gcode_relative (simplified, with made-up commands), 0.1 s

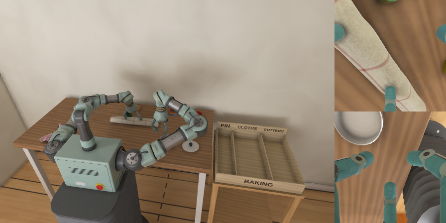R 365 -291 1041, -1 0 -100, -94 35 1, 49, tips 0 -32 146, 28 16 147, -28 16 146. L 674 -1 921, 40 0 -91, 91 0 40, 124, tips 0 70 146, 61 -35 147, -61 -35 146. Base. Camera -666 -520 1880, 82 15 -55, 17 -99 -2

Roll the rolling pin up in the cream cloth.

T2 G91 G1 X4.0 Y-0.3 Z0.2 A0.0 B0.0 C0.0 S124.2
